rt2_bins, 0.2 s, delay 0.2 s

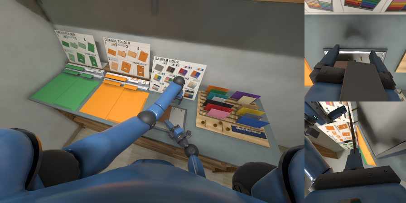R 399 -77 89, 81 56 -16, -23 6 -97, 1. L 601 -140 63, 9 -2 -100, -41 -91 -2, 94. Base. Camera 103 4 731, 58 3 -81, 6 -100 0

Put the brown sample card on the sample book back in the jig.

0 128 128 128 128 128 128 254 128 128 128 128 128 128 0 128 128 128
